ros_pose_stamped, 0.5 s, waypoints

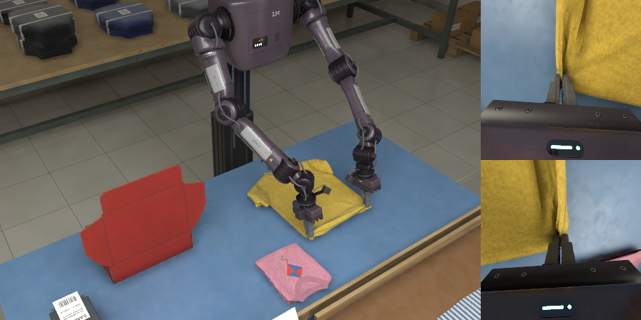R 607 -141 21, 24 0 -97, 97 0 24, 3. L 607 142 21, 24 0 -97, -97 0 -24, 4. Base. Camera 1588 -1091 1350, -67 45 -60, 56 83 -1
right_pose: {position: {x: 0.6067, y: -0.1412, z: 0.0215}, orientation: {x: 0.702, y: 0.701, z: 0.086, w: 0.087}}
right_gripper: {position: 0.0028}
left_pose: {position: {x: 0.6067, y: 0.1416, z: 0.0213}, orientation: {x: -0.701, y: 0.703, z: -0.085, w: 0.086}}
left_gripper: {position: 0.0035}
base: {forward: 0.0000, left: 0.0000, turn_left: 0.000}

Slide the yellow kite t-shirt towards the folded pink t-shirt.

right_pose: {position: {x: 0.6101, y: -0.1414, z: 0.0216}, orientation: {x: 0.702, y: 0.701, z: 0.085, w: 0.087}}
right_gripper: {position: 0.0198}
left_pose: {position: {x: 0.6102, y: 0.1422, z: 0.0212}, orientation: {x: -0.700, y: 0.704, z: -0.084, w: 0.086}}
left_gripper: {position: 0.0195}
base: {forward: 0.0003, left: 0.0001, turn_left: 0.000}
